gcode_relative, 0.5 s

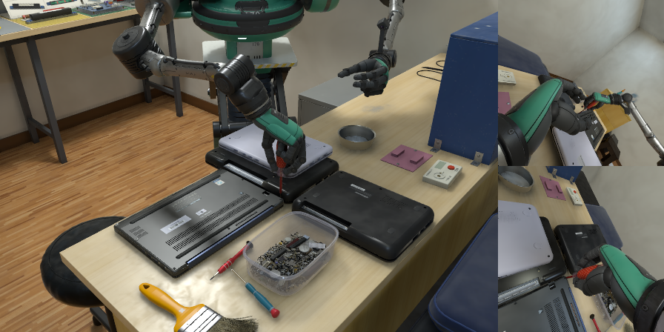R 580 5 100, 2 -8 -100, 20 98 -7, 9, tips 16 33 124, 23 58 125, 6 58 125, -10 43 56, -22 42 51. L 363 211 207, 37 -93 -2, -93 -36 -3, 42, tips 15 -18 124, 23 -75 126, 6 -75 125, -10 -40 66, -21 -39 60. Base. Camera 1373 -137 584, -85 8 -51, 11 99 -2

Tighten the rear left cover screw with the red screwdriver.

T1 G91 G1 X-0.6 Y0.0 Z-0.5 A0.6 B-0.4 C19.0 S0.6
T2 G91 G1 X0.0 Y0.0 Z0.0 A0.0 B0.0 C0.0 S42.0
